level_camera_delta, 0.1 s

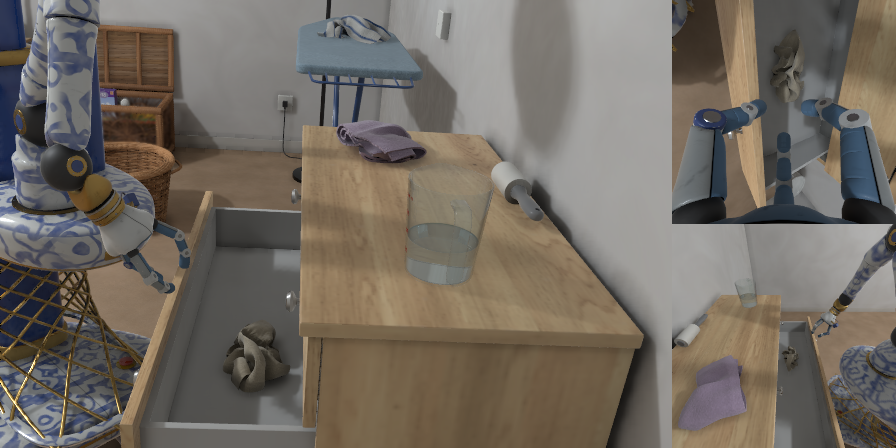R -249 572 1023, 55 81 20, 79 -42 -44, 45, tips 0 -31 146, 26 15 146, -27 15 146. Camera 781, 3 41 91, 100 -7 0

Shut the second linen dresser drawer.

R473502492490484496502t500500500i500500500m499501500
